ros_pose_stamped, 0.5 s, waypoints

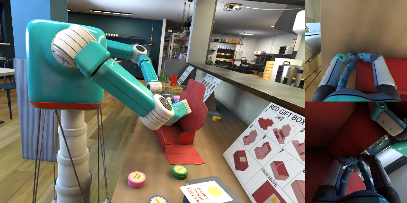R 525 84 845, 16 90 -41, 2 41 91, 1, tips 0 -3 119, 11 0 123, 0 11 123, -11 0 123. L 411 98 772, 2 1 -100, 74 67 2, 6, tips 0 13 121, 5 0 117, 0 -6 118, -12 0 119. Base. Camera 87 -877 1180, 30 92 -26, 95 -29 10
right_pose: {position: {x: 0.5248, y: 0.0836, z: 0.8448}, orientation: {x: 0.052, y: 0.838, z: 0.540, w: 0.062}}
right_gripper: {position: 0.0007}
right_thumb: {thumb_x: 0.0000, thumb_y: -0.0032, thumb_z: 0.1185}
right_index: {index_x: 0.0105, index_y: 0.0000, index_z: 0.1228}
right_middle: {middle_x: 0.0000, middle_y: 0.0109, middle_z: 0.1231}
right_ring: {ring_x: -0.0109, ring_y: 0.0000, ring_z: 0.1231}
left_pose: {position: {x: 0.4115, y: 0.0980, z: 0.7716}, orientation: {x: 0.405, y: 0.914, z: 0.008, w: 0.005}}
left_gripper: {position: 0.0057}
left_thumb: {thumb_x: 0.0000, thumb_y: 0.0129, thumb_z: 0.1205}
left_index: {index_x: 0.0050, index_y: 0.0000, index_z: 0.1174}
left_middle: {middle_x: 0.0000, middle_y: -0.0062, middle_z: 0.1179}
left_ring: {ring_x: -0.0121, ring_y: 0.0000, ring_z: 0.1194}
base: {forward: 0.0000, left: 0.0000, turn_left: 0.000}

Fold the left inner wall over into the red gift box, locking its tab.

right_pose: {position: {x: 0.5157, y: 0.0495, z: 0.8847}, orientation: {x: 0.037, y: 0.848, z: 0.523, w: 0.068}}
right_gripper: {position: 0.0389}
right_thumb: {thumb_x: 0.0000, thumb_y: -0.0369, thumb_z: 0.1294}
right_index: {index_x: 0.0101, index_y: 0.0000, index_z: 0.1225}
right_middle: {middle_x: 0.0000, middle_y: 0.0105, middle_z: 0.1230}
right_ring: {ring_x: -0.0112, ring_y: 0.0000, ring_z: 0.1228}
left_pose: {position: {x: 0.4083, y: 0.1013, z: 0.7722}, orientation: {x: 0.401, y: 0.916, z: 0.008, w: 0.006}}
left_gripper: {position: 0.0000}
left_thumb: {thumb_x: -0.0010, thumb_y: -0.0021, thumb_z: 0.1117}
left_index: {index_x: -0.0115, index_y: 0.0000, index_z: 0.1060}
left_middle: {middle_x: 0.0000, middle_y: 0.0118, middle_z: 0.1047}
left_ring: {ring_x: 0.0116, ring_y: -0.0050, ring_z: 0.1030}
base: {forward: -0.0001, left: 0.0000, turn_left: 0.000}
